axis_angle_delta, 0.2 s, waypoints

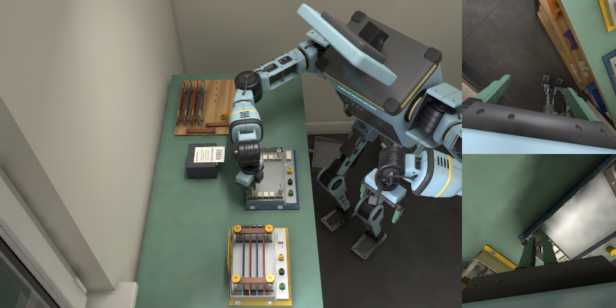R 606 -81 59, 0 0 -100, -95 -30 0, 14. L 429 316 201, -1 0 -100, 0 -100 0, 110. Base. Camera 1242 714 1445, -38 -53 -76, -76 64 -7

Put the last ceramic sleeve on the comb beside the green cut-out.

right position: 0.0 0.0 -0.2; rotation: 0.22 0.98 0.00 0.6; gripper: 0.0
left position: 0.0 0.0 0.0; rotation: 0.64 -0.77 0.04 0.4
base: 0.0 0.0 0.0
